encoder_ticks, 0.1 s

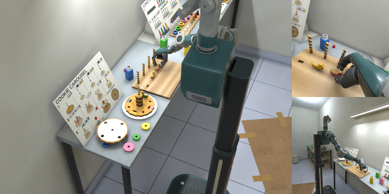R joints -12 56 -6 70 110 -31 -40, 435 -468 53, 11 33 -94, 99 -7 9, 22, tips 15 28 124, 24 65 125, 7 65 125, -10 40 66, -21 39 59. Torso joints 868. Base. Camera -202 1114 1530, 29 -63 -72, -92 -40 -2
1917,2686,1981,2846,3302,1693,1593,22,15,28,124,24,65,125,7,65,125,-10,40,66,-21,39,59,868,0,0,2048

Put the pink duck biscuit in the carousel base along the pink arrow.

1938,2671,1964,2817,3313,1690,1565,22,15,28,124,24,65,125,7,66,125,-10,40,65,-21,39,59,867,0,0,2048
